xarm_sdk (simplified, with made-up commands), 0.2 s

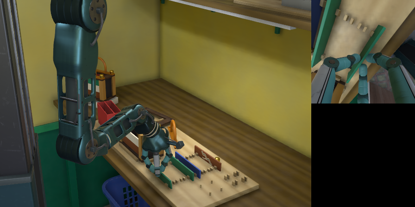R 303 192 55, 6 2 -100, -94 -33 -7, 15, tips 0 -16 152, 14 8 152, -14 8 153. Base. Camera 69 -985 813, 18 90 -39, 98 -19 -1
arm.set_servo_cartesian([302.6, 192.2, 54.9, -176.1, 0.1, -70.4])
arm.set_gripper_position(87)
arm.move_thumb(0.0, -15.8, 152.4)
arm.move_index(13.8, 8.0, 152.4)
arm.move_middle(-13.8, 7.9, 152.6)
base.move(0.0, 0.0, 0.0)

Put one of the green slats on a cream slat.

arm.set_servo_cartesian([302.6, 192.2, 45.9, -176.0, 0.1, -70.4])
arm.set_gripper_position(32)
arm.move_thumb(0.0, -11.4, 152.3)
arm.move_index(10.0, 6.1, 152.3)
arm.move_middle(-8.8, 4.9, 152.6)
